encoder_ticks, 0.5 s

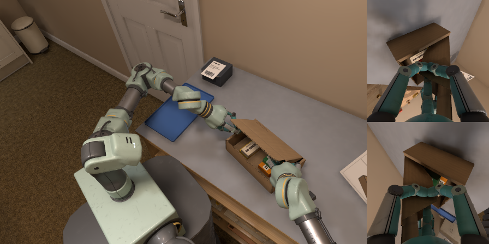R joints 87 61 -82 130 -129 67 76, 495 -166 118, 52 45 -72, -84 42 -34, 1, tips 0 -6 130, 5 3 130, -13 5 136. L joints 86 42 -78 131 -143 81 88, 491 56 127, 52 -47 -72, 85 41 34, 0, tips 0 5 144, 4 -3 145, -11 -7 149. Torso joints 244. Base. Camera 62 -367 978, 27 55 -79, 79 -59 -14
3040,2741,1119,3532,583,2816,2916,1,0,-6,130,5,3,130,-13,5,136,3024,2527,1157,3540,421,2975,3045,0,0,5,144,4,-3,145,-11,-7,149,244,0,0,2048

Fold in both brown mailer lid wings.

3038,2750,1121,3527,598,2807,2898,48,0,-39,146,32,19,144,-35,20,145,3020,2527,1157,3538,431,2967,3038,36,0,-19,128,-26,15,116,25,14,115,244,0,0,2048
